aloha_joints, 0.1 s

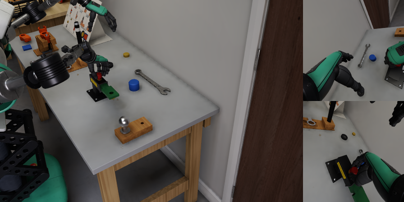R joints -42 142 59 115 88 -39 34, 518 -18 138, -1 0 -100, 71 71 0, 18, tips 15 34 122, 19 66 125, 3 68 125, -12 64 122, -28 66 109. L joints 112 42 -66 95 79 -84 27, 602 115 301, 0 0 -100, -90 43 0, 96, tips 15 12 123, 21 -106 124, 4 -106 125, -13 -107 122, -28 -104 102. Torso joints 129. Base. Camera 286 -1305 946, 29 74 -61, 92 -39 -4
[1.948, 0.732, -1.145, 1.655, 1.385, -1.470, 0.464, 1.00, 0.015, 0.012, 0.123, 0.021, -0.106, 0.124, 0.004, -0.106, 0.125, -0.013, -0.107, 0.122, -0.028, -0.104, 0.102, -0.728, 2.475, 1.038, 2.007, 1.544, -0.676, 0.602, 0.19, 0.015, 0.034, 0.122, 0.019, 0.066, 0.125, 0.003, 0.068, 0.125, -0.012, 0.064, 0.122, -0.028, 0.066, 0.109, 0.129, 0.000, 0.000, 0.000]

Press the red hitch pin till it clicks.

[1.948, 0.733, -1.144, 1.659, 1.385, -1.471, 0.466, 1.00, 0.015, 0.012, 0.123, 0.021, -0.106, 0.124, 0.004, -0.106, 0.125, -0.013, -0.107, 0.122, -0.028, -0.104, 0.102, -0.718, 2.473, 1.044, 2.008, 1.564, -0.688, 0.591, 0.03, 0.021, 0.072, 0.101, 0.020, 0.043, 0.116, 0.004, 0.055, 0.121, -0.012, 0.064, 0.121, -0.028, 0.066, 0.109, 0.129, 0.000, 0.000, 0.000]
